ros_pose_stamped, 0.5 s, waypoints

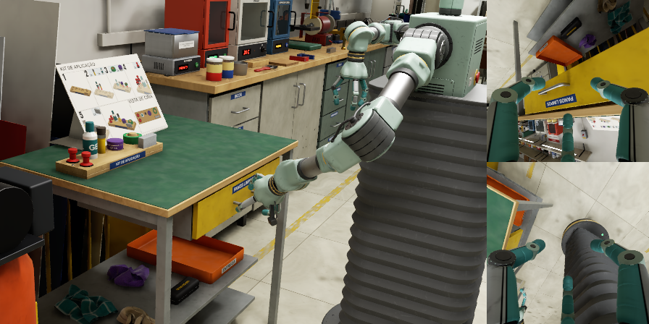R 341 -198 971, 0 1 -100, -100 0 0, 80, tips 0 -48 147, 41 24 147, -42 24 146. L 428 350 750, 67 -41 -62, 37 91 -20, 79, tips 0 48 146, 41 -24 147, -41 -24 147. Base. Camera -261 1773 1382, 43 -85 -31, -88 -47 6
right_pose: {position: {x: 0.3406, y: -0.1982, z: 0.9707}, orientation: {x: -0.705, y: 0.709, z: 0.003, w: 0.002}}
right_gripper: {position: 0.0799}
right_thumb: {thumb_x: 0.0000, thumb_y: -0.0480, thumb_z: 0.1469}
right_index: {index_x: 0.0413, index_y: 0.0241, index_z: 0.1468}
right_middle: {middle_x: -0.0417, middle_y: 0.0240, middle_z: 0.1464}
left_pose: {position: {x: 0.4281, y: 0.3501, z: 0.7505}, orientation: {x: 0.130, y: 0.890, z: -0.173, w: 0.401}}
left_gripper: {position: 0.0795}
left_thumb: {thumb_x: 0.0000, thumb_y: 0.0480, thumb_z: 0.1464}
left_index: {index_x: 0.0414, index_y: -0.0238, index_z: 0.1466}
left_middle: {middle_x: -0.0412, middle_y: -0.0237, middle_z: 0.1468}
base: {forward: 0.0000, left: 0.0000, turn_left: 0.000}

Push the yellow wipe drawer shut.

right_pose: {position: {x: 0.3407, y: -0.1982, z: 0.9706}, orientation: {x: -0.706, y: 0.709, z: 0.003, w: 0.002}}
right_gripper: {position: 0.0807}
right_thumb: {thumb_x: 0.0000, thumb_y: -0.0485, thumb_z: 0.1468}
right_index: {index_x: 0.0421, index_y: 0.0243, index_z: 0.1467}
right_middle: {middle_x: -0.0419, middle_y: 0.0243, middle_z: 0.1464}
left_pose: {position: {x: 0.3816, y: 0.3692, z: 0.8136}, orientation: {x: 0.158, y: 0.908, z: -0.176, w: 0.346}}
left_gripper: {position: 0.0799}
left_thumb: {thumb_x: 0.0000, thumb_y: 0.0474, thumb_z: 0.1468}
left_index: {index_x: 0.0415, index_y: -0.0240, index_z: 0.1465}
left_middle: {middle_x: -0.0407, middle_y: -0.0236, middle_z: 0.1468}
base: {forward: 0.0001, left: 0.0000, turn_left: 0.000}
